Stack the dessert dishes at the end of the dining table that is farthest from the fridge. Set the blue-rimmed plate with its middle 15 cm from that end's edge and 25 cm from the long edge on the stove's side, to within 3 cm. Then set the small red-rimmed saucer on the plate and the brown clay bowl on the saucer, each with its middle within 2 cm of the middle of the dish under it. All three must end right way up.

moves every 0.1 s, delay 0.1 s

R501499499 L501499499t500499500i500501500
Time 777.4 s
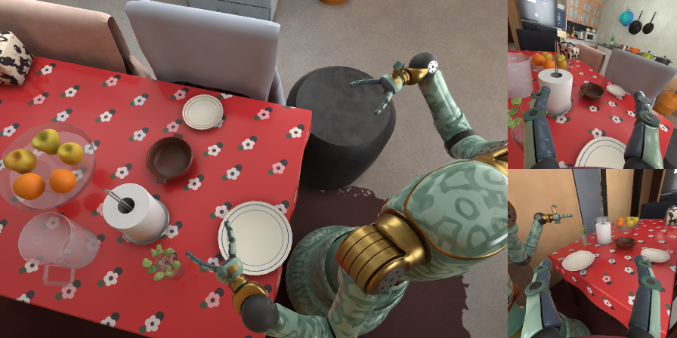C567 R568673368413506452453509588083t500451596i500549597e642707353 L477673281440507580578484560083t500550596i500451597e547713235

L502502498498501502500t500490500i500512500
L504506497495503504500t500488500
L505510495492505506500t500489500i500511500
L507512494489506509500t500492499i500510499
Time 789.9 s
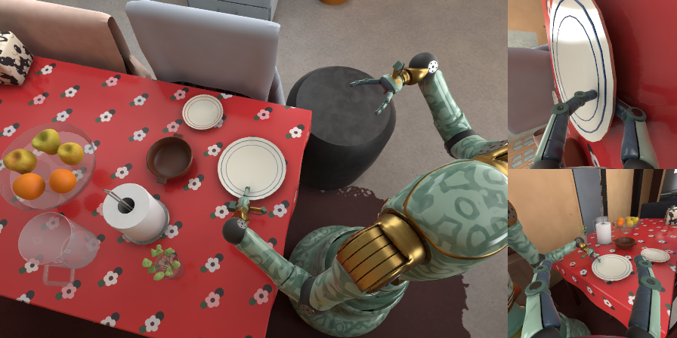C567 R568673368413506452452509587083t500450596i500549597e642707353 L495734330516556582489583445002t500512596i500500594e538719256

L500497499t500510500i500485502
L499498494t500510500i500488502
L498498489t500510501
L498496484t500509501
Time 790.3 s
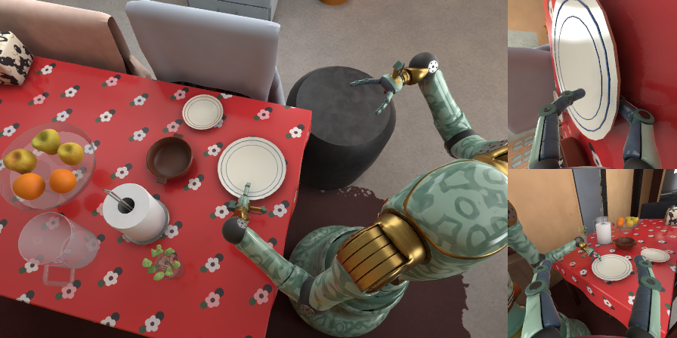C567 R568673368413506452452509588083t500450596i500549597e642707353 L495733329516556582489583445020t500518595i500486596e537719256

L496493480t500508502
L494485481500499500500t500507501
L491479486500497500500t500500501
L482477500500493500500t500492500
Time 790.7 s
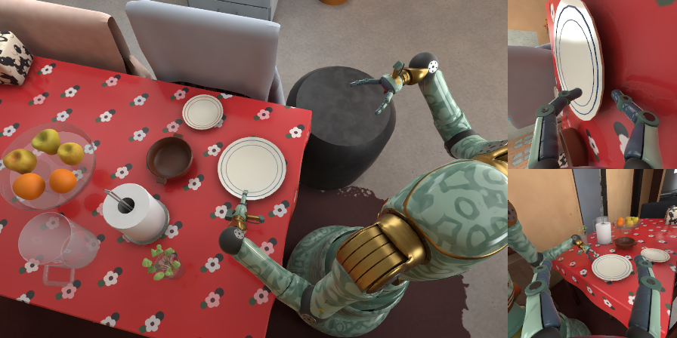C567 R568673367413506452452509587083t500450596i500549597e642707353 L493728321515556582490583445032t500527597i500484596e536718250

L474478516501488500500t500490500
L469480527501485500500e481500529
L467481532501484500500e480499535
L467481534501484500500e480496536
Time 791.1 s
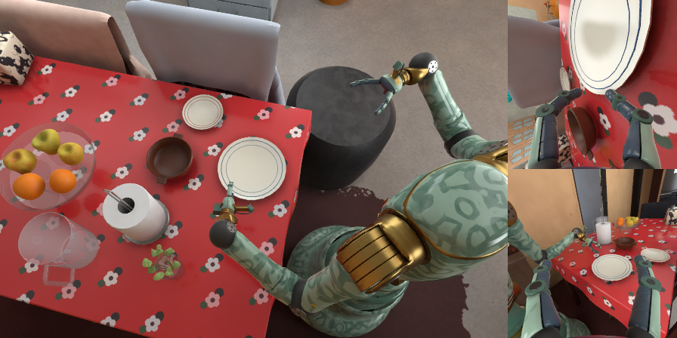C567 R568673368413506452452509588083t500450596i500549597e642707353 L480719329500555583500583445022t500518597i500484596e528717261

L469483535501483501500e483494537
L479491539501483501500
L491500543501483500500
L502507546501483501500
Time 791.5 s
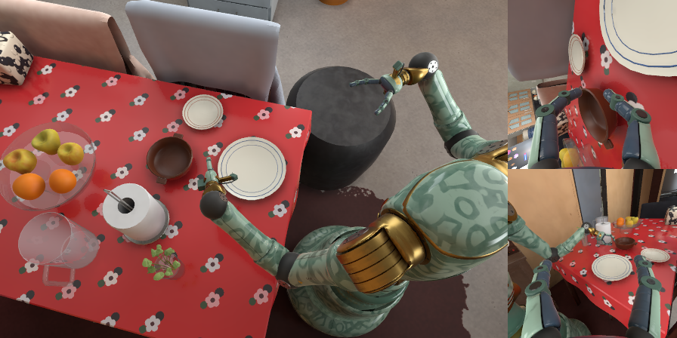C567 R568673368413506452453509588083t500450596i500549597e642707353 L468714346478554581514584448022t500517597i500484596e524715277

L509512548501483501500
L511514549501483501500
L511515548501483501500
L508517541501486501500
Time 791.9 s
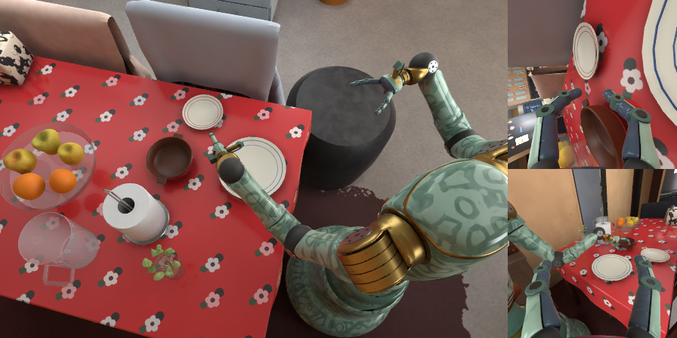C567 R568673368413506452453509588083t500450596i500549597e642707353 L471720368458552574526585455022t500517597i500484596e534714295

L503519533501490501500
L499519521
L497516510
L497509503
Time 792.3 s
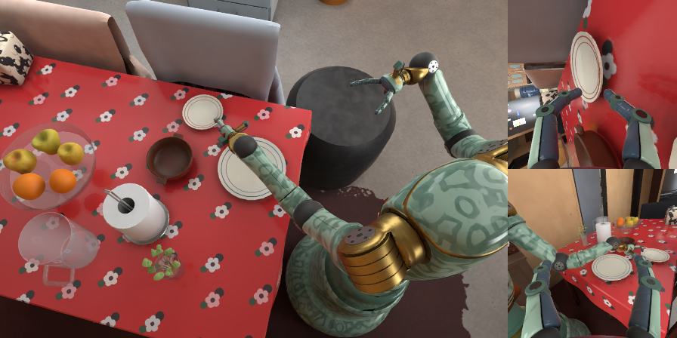C567 R568673368413506452452509588083t500450596i500549597e642707352 L472728381449551569531586459022t500517597i500484596e535710303

hold
hold
hold
L496503502
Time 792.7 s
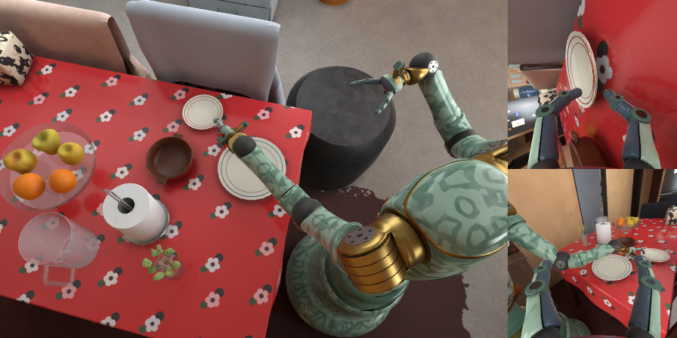C567 R568673368413506452452509588083t500450596i500549597e642707352 L471730381449551569530586459022t500517597i500484596e535710304

L491507506
L489507509500499500500
L489505510
L492502509
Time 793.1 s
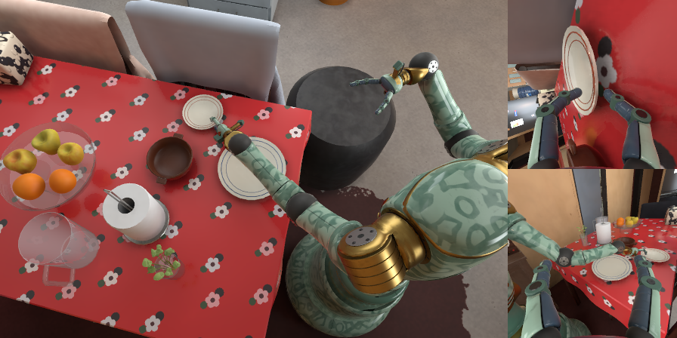C567 R568673368413506452452509588083t500450596i500549597e642707352 L468733385448551569531586459022t500517597i500484596e532707306

L494500507
hold
L499500500
hold
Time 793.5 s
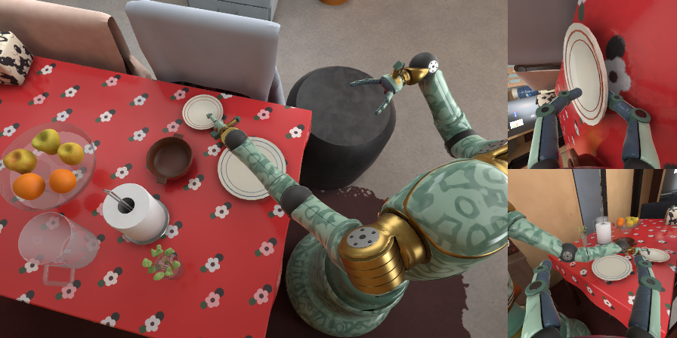C567 R568673368413506452452509588083t500450596i500549597e642707352 L465733388448551568531586459020t500516596i500484596e528703310

Lt500502500
Lt500496500i500504500
L500501498
Lt500497500
L501502497t500502500i500504500
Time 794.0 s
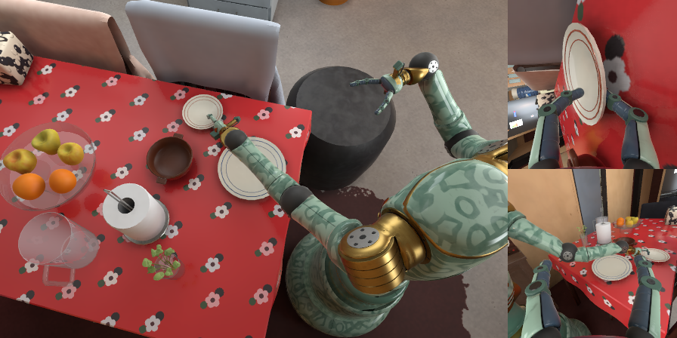C567 R568673368413506452452509588083t500450596i500549597e642707352 L465733388448551568531586459014t500513596i500487596e528703310

L501502497i500504500
L501503497i500504500
L502504497i500504500
Li500504500
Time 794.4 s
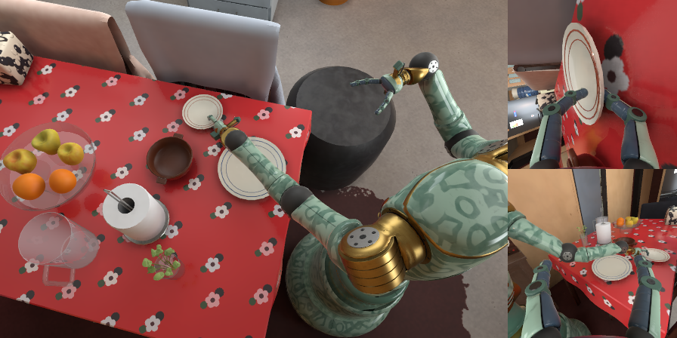C567 R568673368413506452452509588083t500450596i500549597e642707352 L466733388448551568531586459009t500512596i500491596e528703310

Li500504500
L501504497i500504500
Li500504500
Lt500497499i500504498
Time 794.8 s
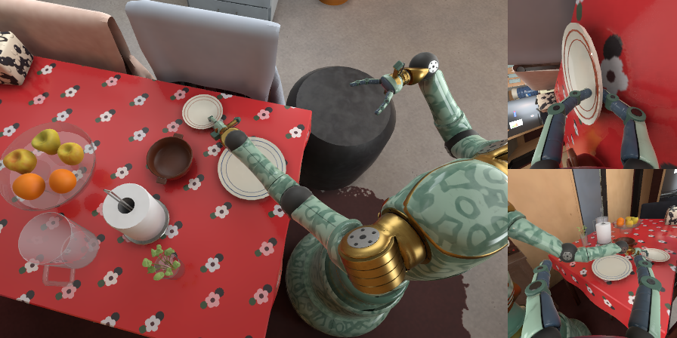C567 R568673368413506452452509587083t500450596i500549597e642707352 L466733388448551568531586459004t500511596i500496597e528703310

L501503497t500487494i500517489
L500497499502500502500t500478486i500528475
L498488502505500504500t500474479i500532463
L497476504507501505500i500531465
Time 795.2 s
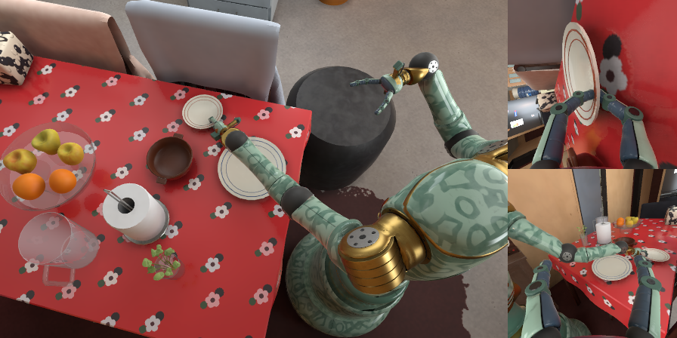C567 R568673368413506452452509587083t500450596i500549597e642707353 L465732388447549570529587461000t500507595i500499594e528703309

L497469504508501505500i500531465
L497470503507500505500t500476481i500532464
L498476502505500504500t500478484i500533461
L499486501503500502500t500479485i500533460
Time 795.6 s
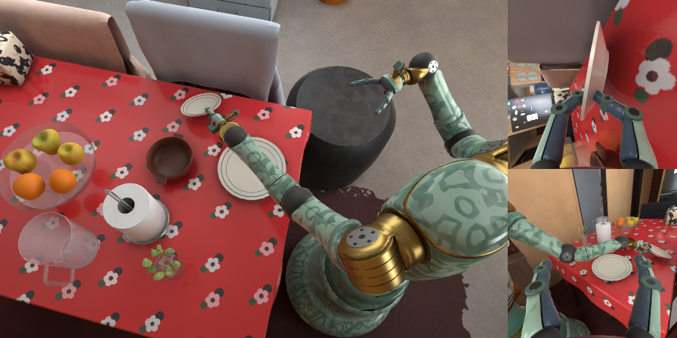C567 R568673368413506452452509588083t500450596i500549597e642707352 L464720390445538574523592469000t500504593i500498596e528703309

hold
hold
hold
L506497488500504500500
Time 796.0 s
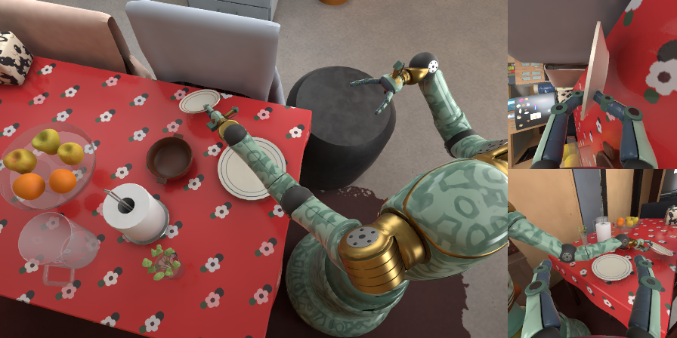C567 R568673368413506452452509588083t500450596i500549597e642707352 L464719390444537574522593470000t500505593i500498596e528703309

L513495476500510500500
L519493467500515500500t500479485i500533458e499523462
L523492462501518500500
L525492460501519500500
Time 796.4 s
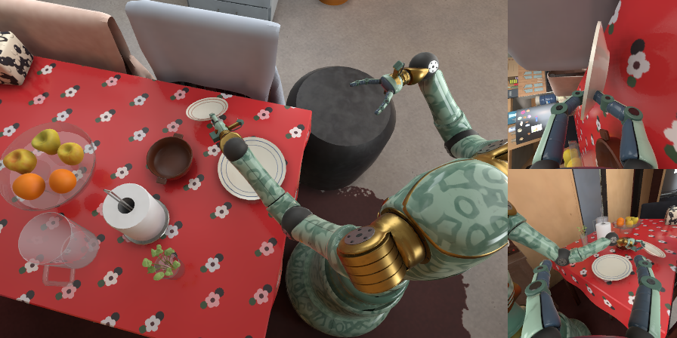C567 R568673368413506452452509587083t500450596i500549597e642707352 L471717377460537584516593466000t500505593i500498596e528713293

L526493460500519500500
L526494459500519500500
L525496459500520500500
L524498459501520500500e494498455
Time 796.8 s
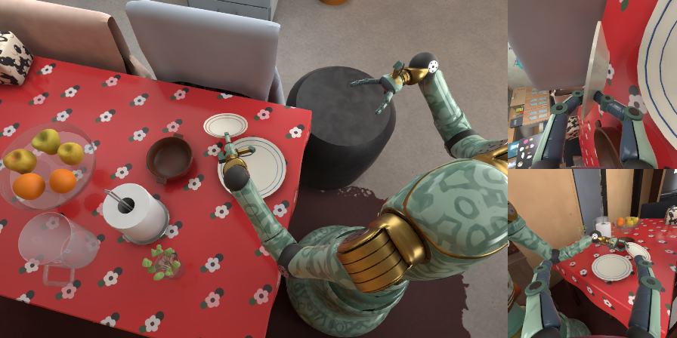C567 R568673368413506452452509587083t500450596i500549597e642707352 L482715362483538591507593463000t500505593i500498596e525716276

L523500460501519500500e498497459
L523502462500518500500t500480486i500533457
L521504465498516500500
L515510473495512500500
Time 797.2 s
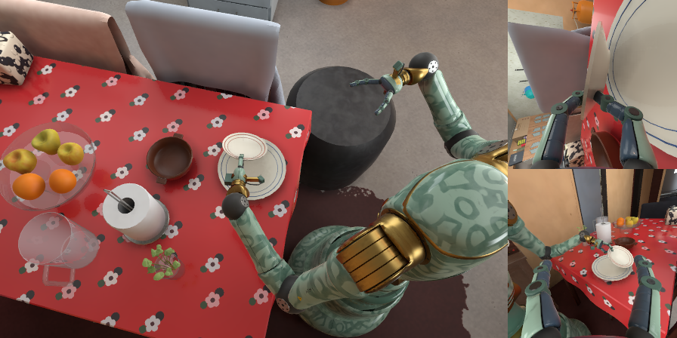C567 R568673367413506452452509587083t500450596i500549597e642707353 L494716343511539591495592462000t500505593i500498596e524714253

L509517482493507501500
L504521489489503502500
L501522493486501503500
L500520495485501503500
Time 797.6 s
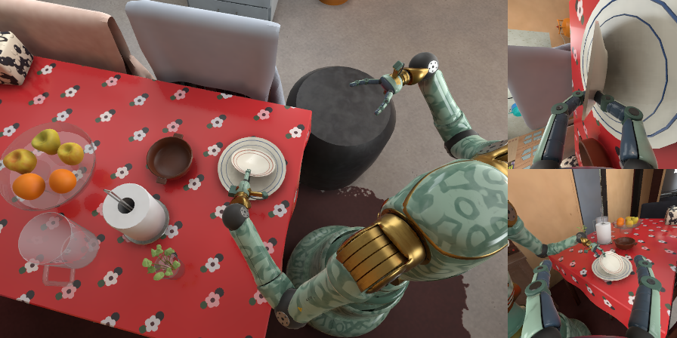C567 R568673367413506452452509587083t500450596i500549597e642707353 L496725338516553583490585448000t500505593i500499595e522712249

L499517495485500503500
L499513496487500502500t500477484i500531459
L500509497491500502500t500475482i500531461
L500504498495500501500
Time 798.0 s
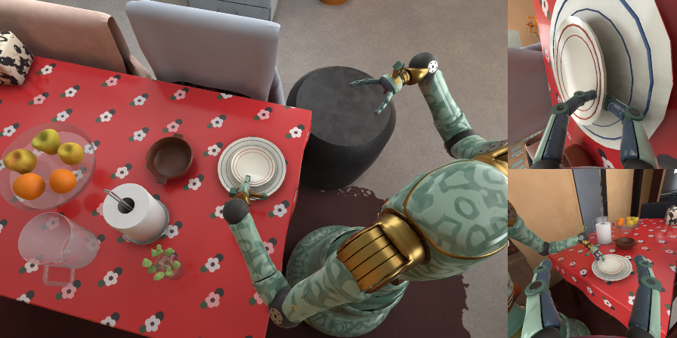C567 R568673368413506452452509588083t500450596i500549597e642707353 L495731336514568572487573433000t500508596i500500594e519710250

hold
L501501499
hold
Lt500479486i500526473
L501500499t500492496i500511493
L501500500t500501500i500499500
L501499500t500503500i500497500
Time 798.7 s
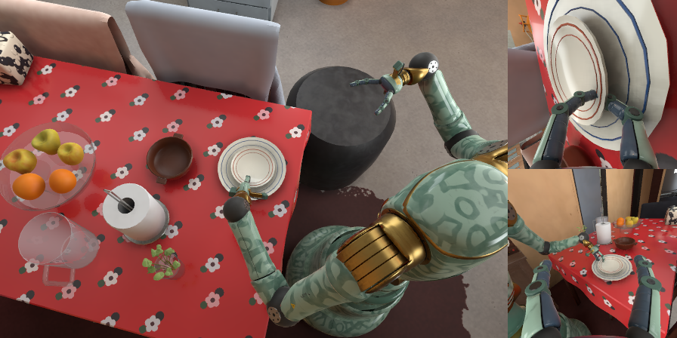C567 R568673368413506452452509588083t500450596i500549597e642707353 L496732336514570570487572432000t500509596i500500594e518710250

L501498500t500505500i500495500
L501498501t500514500i500482501
L501498500t500515500i500483502
L500497495t500514499i500486502
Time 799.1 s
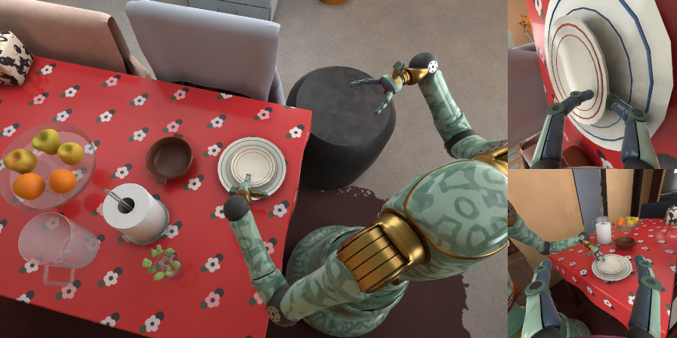C567 R568673368413506452452509588083t500450596i500549597e642707353 L496731337514570570487572432009t500514596i500494594e518710250

L498495489t500511499
L497488483
L496481481501499500500t500509500
L492479485501495500500t500504500e499495490
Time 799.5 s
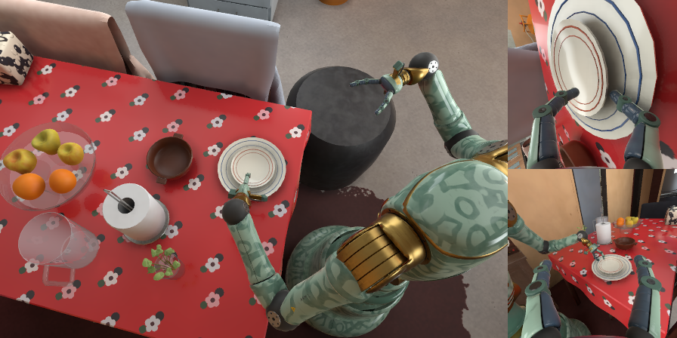C567 R568673367413506452452509587083t500450596i500549597e642707353 L495727332514570570487572432036t500528595i500481596e518707245

L487481491501491500500t500493501e499498497
L483486498501487500500t500491501e499501503
L480491503501484500500t500491501
L478494506501482501500
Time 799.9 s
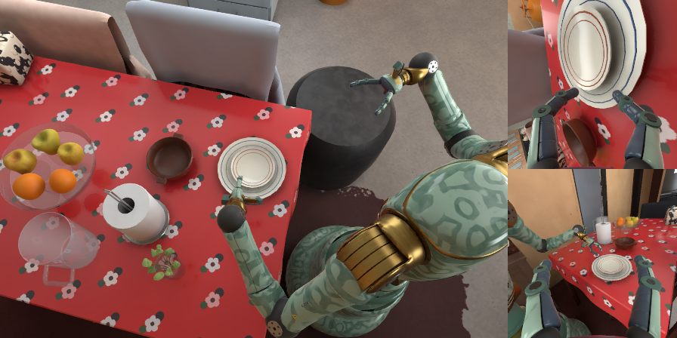C567 R568673367413506452452509588083t500450596i500549597e642707353 L488720329503569573498573431031t500523596i500481596e518707245

L477494506501481501500
L478494506501481500500
L478495506501481500500
L478495507501482501500
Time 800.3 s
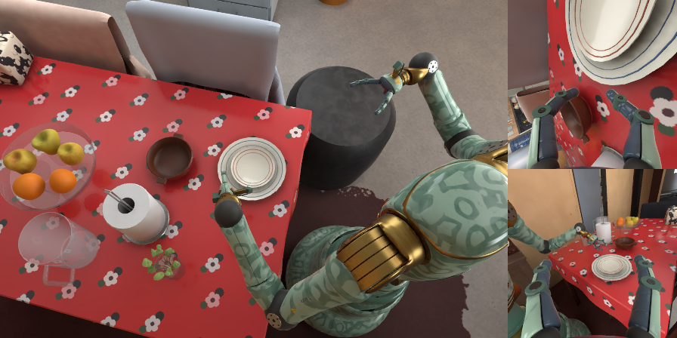C567 R568673367413506452452509588083t500450596i500549597e642707353 L477718332482568571517574435028t500520596i500481596e517709251

L478494507501482501500
L478494506501481501500
L478494506501481501500
L478495506501482501500
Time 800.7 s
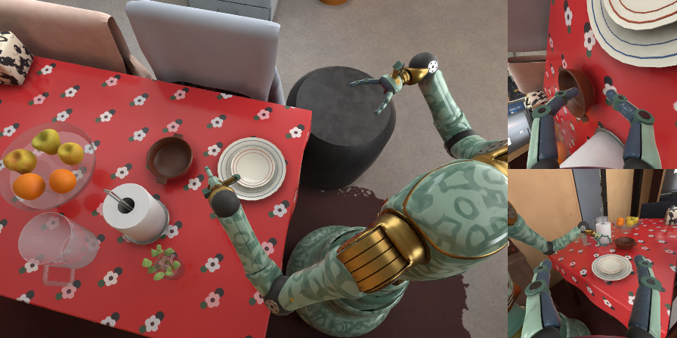C567 R568673367413506452452509588083t500450596i500549597e642707353 L467716335462566564534575443028t500520596i500481596e516711259

L478495506501482501500
L479498507501484501500
L481503507501486501500
L486509506500491500500
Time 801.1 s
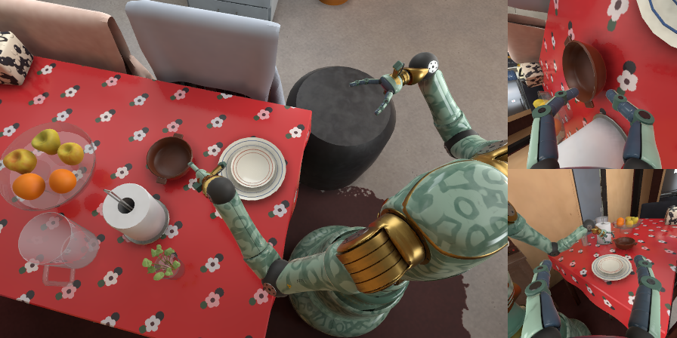C567 R568673368413506452452509588083t500450596i500549597e642707353 L458715337447565555545576453028t500520596i500481596e516711267

L492512504500496500500
L497508502
hold
hold
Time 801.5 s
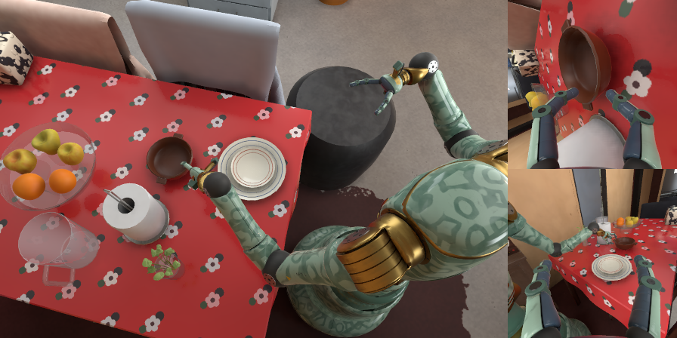C567 R568673367413506452452509588083t500450596i500549597e642707353 L453719340443565550549576458028t500520596i500481596e516711271

L498506502
L495514504
L494518505
L494518505
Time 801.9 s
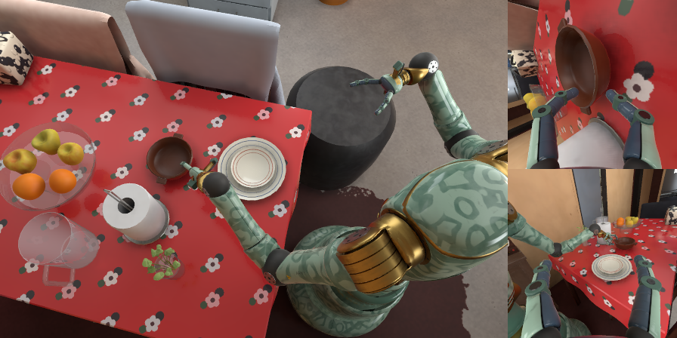C567 R568673368413506452452509588083t500450596i500549597e642707353 L452723341443565550549576457028t500520596i500481596e516711273

L495515504
L497511503
L499506501
hold
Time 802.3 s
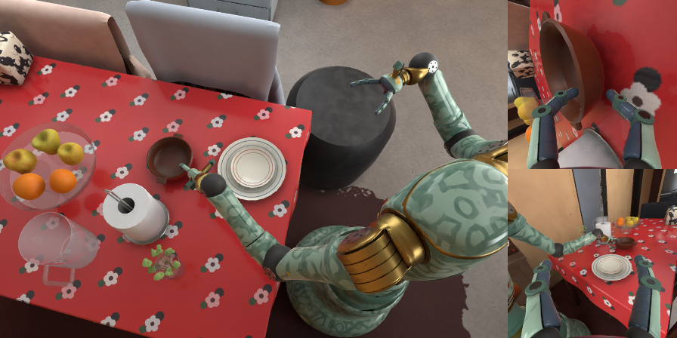C567 R568673368413506452452509588083t500450596i500549597e642707353 L450729343443565550549576457028t500520596i500481596e516711274

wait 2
Lt500495500i500504500
hold
Lt500495500i500504500
Lt500495500i500504500
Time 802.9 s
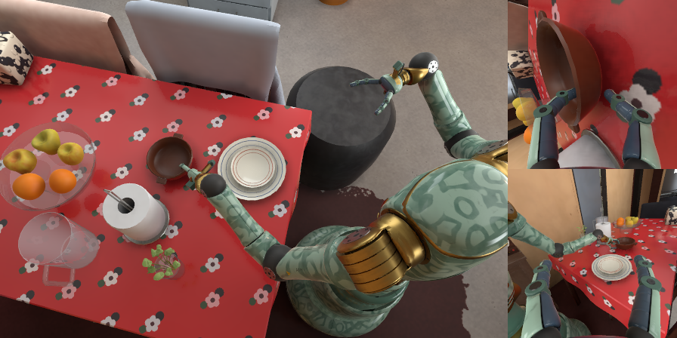C567 R568673368413506452452509588083t500450596i500549597e642707353 L449730343443565550549576457021t500516596i500484596e516711275

Lt500495500i500504500
Lt500495500i500504500
Lt500495500i500504500
Lt500495500i500504500
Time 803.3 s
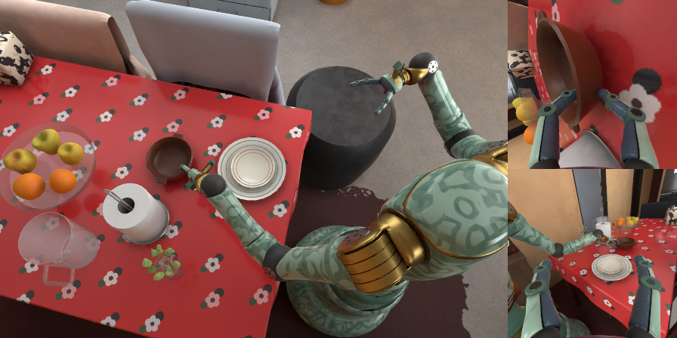C567 R568673368413506452452509588083t500450596i500549597e642707353 L449730343443565550549576457012t500510596i500488596e516711275

Lt500495500i500504500
Lt500498500i500505500
Lt500493497i500510496
Lt500481488i500526483
Lt500473477i500535466
Lt500473476i500536463
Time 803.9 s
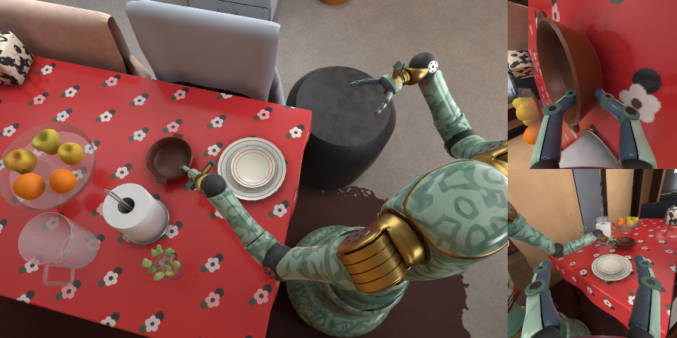C567 R568673368413506452452509588083t500450596i500549597e642707353 L449730343443565550549576457003t500505596i500491596e516711275

L500495499t500473477i500536463
L500490499500500500500t500476480i500537462
L501485499t500477481
L501483500i500537461
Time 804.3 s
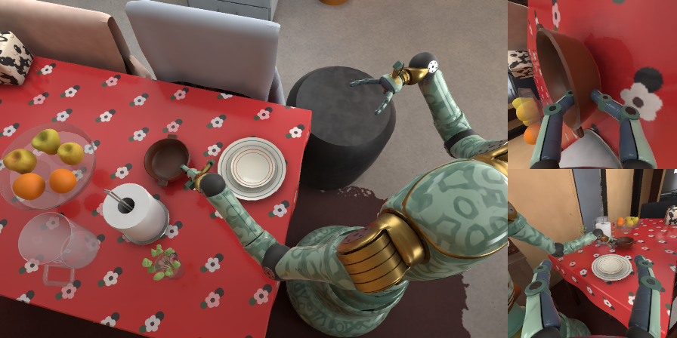C567 R568673367413506452452509588083t500450596i500549597e642707353 L449728343443566550550575457001t500503594i500491596e515711275

L501486500
hold
hold
L501498499
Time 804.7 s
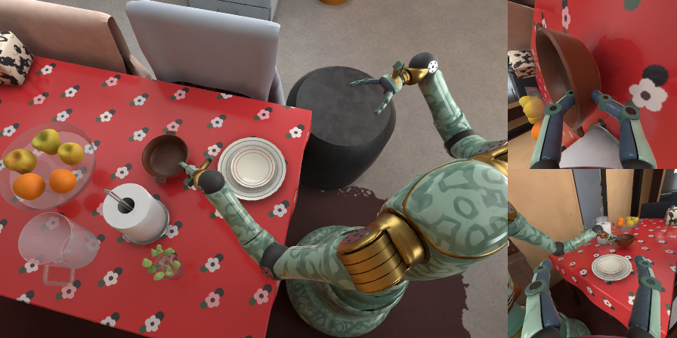C567 R568673367413506452452509588083t500450596i500549597e642707353 L449724343443566550550575457001t500503594i500491597e515710275

hold
L508496498500502501500
L520493495500506502500
L533489492500511503500t500477482i500536460
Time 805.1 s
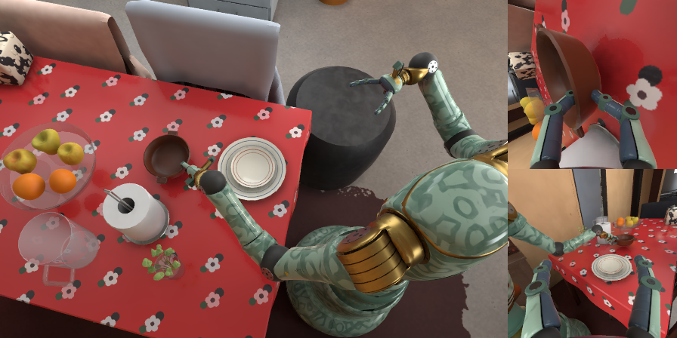C567 R568673368413506452452509587083t500450596i500549597e642707353 L453723342445566552547575454001t500503594i500491597e516711272

L544486491500514504500
L550486490500516504500
L551488489499517503500e514504474
L550491490500517502500
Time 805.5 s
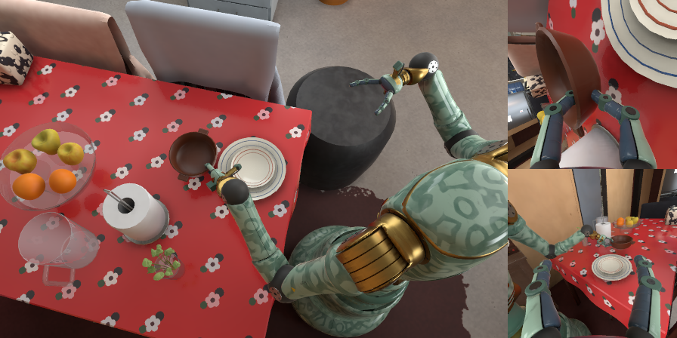C567 R568673367413506452452509587083t500450596i500549597e642707353 L474718338455564562532576444001t500503594i500491596e521714260

L549495490501516502500
L548498490500516501500
L548500490500516500500
L542504491501514500500t500477483i500536459
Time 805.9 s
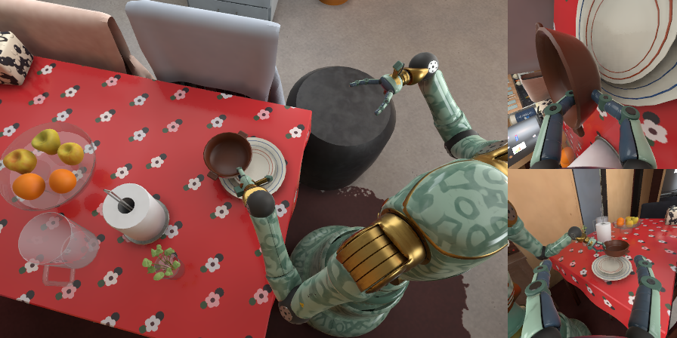C567 R568673367413506452452509587083t500450596i500549597e642707353 L495717334471564571517576438001t500503594i500491596e527714249

L532509493501511501500
L520513495501507501500
L509514497501503500500
L503512499
